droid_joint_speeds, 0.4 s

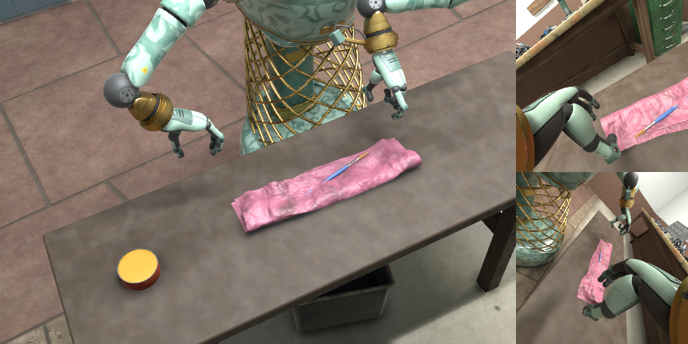R joints 129 28 -54 71 -129 93 30, 322 -395 613, 1 -1 -100, 26 97 0, 46, tips 13 10 105, 18 68 105, 3 68 105. L joints 87 12 90 118 48 98 -61, 372 -31 583, 5 -21 -98, -98 -20 0, 35, tips 13 -7 93, 12 -72 94, 5 -36 62. Torso joints 325. Camera 1089 -564 1432, -61 23 -76, 42 90 -7

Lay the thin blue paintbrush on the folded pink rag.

[0.01, 0.00, -0.01, -0.01, 0.00, 0.01, 0.01, 0.43, 0.000, 0.000, 0.000, 0.000, 0.000, 0.000, 0.000, 0.000, 0.000, 0.00, 0.06, 0.07, 0.06, 0.03, 0.04, -0.04, 0.56, 0.000, 0.000, 0.000, 0.000, 0.000, 0.000, 0.000, 0.000, 0.000, -0.005]
